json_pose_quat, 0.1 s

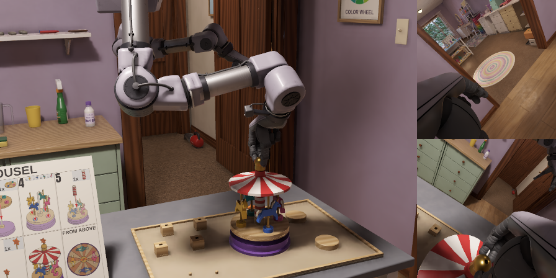R 317 -283 233, 0 0 -100, -21 98 0, 20, tips 14 29 124, 22 64 125, 5 63 125, -12 41 57, -27 39 53. L 359 351 311, 7 0 -100, -100 -2 -7, 96, tips 15 12 123, 26 -105 124, 5 -106 125, -16 -106 122, -40 -102 103. Base. Camera 140 -1402 612, 4 96 -28, 100 -5 -2
{"right": {"position": [0.317, -0.283, 0.233], "rotation": [0.001, 0.107, -0.994, 0.001], "gripper": 0.020, "thumb": [0.014, 0.029, 0.124], "index": [0.022, 0.064, 0.125], "middle": [0.005, 0.063, 0.125], "ring": [-0.012, 0.041, 0.057], "little": [-0.027, 0.039, 0.053]}, "left": {"position": [0.359, 0.351, 0.311], "rotation": [0.025, -0.713, 0.701, -0.028], "gripper": 0.096, "thumb": [0.015, 0.012, 0.123], "index": [0.026, -0.105, 0.124], "middle": [0.005, -0.106, 0.125], "ring": [-0.016, -0.106, 0.122], "little": [-0.040, -0.102, 0.103]}, "base": [0.000, 0.000, 0.000]}

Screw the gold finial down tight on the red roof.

{"right": {"position": [0.317, -0.283, 0.230], "rotation": [0.001, 0.033, -0.999, 0.001], "gripper": 0.005, "thumb": [0.018, 0.053, 0.115], "index": [0.021, 0.051, 0.121], "middle": [0.005, 0.052, 0.120], "ring": [-0.012, 0.042, 0.056], "little": [-0.027, 0.040, 0.051]}}
